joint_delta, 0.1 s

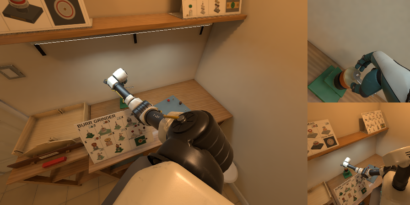R joints 43 18 56 -5 -63 21, 635 -463 207, 2 -10 -99, 86 -50 7, 39, tips 15 20 124, 24 74 125, 6 74 125, -10 40 61, -22 40 55. Torso joints 442. Base. Head -55 49. Camera 38 -69 772, 38 -54 -75, -82 -58 0

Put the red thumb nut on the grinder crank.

R504501509502487497499t500501500i500500500m500500500r500500502l500500503 B500500500
